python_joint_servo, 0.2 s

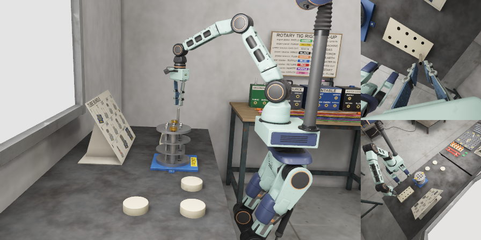R joints 29 28 3 89 -1 62 -71, 499 -240 1059, 0 0 -100, 71 -71 0, 22. Torso joints 395. Base. Camera 476 1469 1360, 1 -97 -23, -100 -1 4
arm.servo_j([0.507, 0.492, 0.044, 1.561, -0.019, 1.087, -1.245])
arm.gripper.move(0.022)
torso.move(0.395)
base.move(0.000, 0.000, 0.000)

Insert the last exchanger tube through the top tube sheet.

arm.servo_j([0.507, 0.501, 0.044, 1.569, -0.020, 1.070, -1.245])
